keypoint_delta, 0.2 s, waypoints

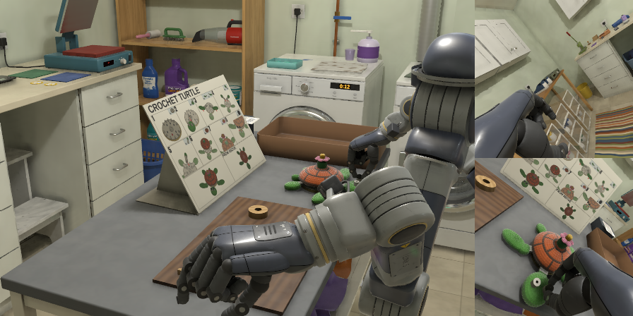R 330 545 1348, -5 100 3, -87 -6 49, 2, tips 15 34 124, 16 58 125, 6 44 70, -10 40 62, -21 39 56. L -35 372 523, -49 87 -4, 87 50 6, 27, tips 15 -18 124, 15 -76 125, 7 -44 74, -10 -40 66, -21 -39 60. Base. Camera 597, 0 35 94, 100 0 0

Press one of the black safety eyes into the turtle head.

R500498500496499502503500497t501510497i501491497m500500495r500500496l500500498 L500500500496498500504502501t500500500i501501500m500500500r500499499l499500500 B500500500
